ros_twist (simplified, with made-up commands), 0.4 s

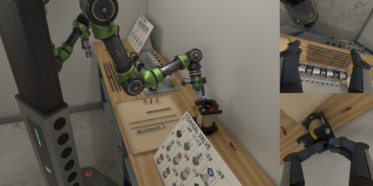R 508 -502 1061, 32 -21 -93, 86 47 19, 13, tips 0 -16 129, 12 14 130, -12 15 131. L 414 320 1136, 0 0 -100, 42 91 0, 126, tips 0 75 145, 12 -74 147, -12 -74 147. Base. Camera -518 -900 1780, 65 52 -55, 63 -78 1

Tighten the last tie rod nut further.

right_twist: {linear: {x: 0.009, y: -0.058, z: 0.019}, angular: {x: 0.24, y: -0.70, z: -1.07}}
right_gripper: {position: 0.013}
right_thumb: {thumb_x: 0.000, thumb_y: 0.000, thumb_z: 0.000}
right_index: {index_x: 0.000, index_y: 0.000, index_z: 0.000}
right_middle: {middle_x: 0.000, middle_y: 0.000, middle_z: 0.000}
left_twist: {linear: {x: 0.000, y: 0.000, z: 0.000}, angular: {x: 0.00, y: 0.00, z: 0.00}}
left_gripper: {position: 0.126}
left_thumb: {thumb_x: 0.000, thumb_y: 0.000, thumb_z: 0.000}
left_index: {index_x: 0.000, index_y: 0.000, index_z: 0.000}
left_middle: {middle_x: 0.000, middle_y: 0.000, middle_z: 0.000}
cmd_vel: {linear: {x: 0.000, y: 0.000}, angular: {z: 0.000}}
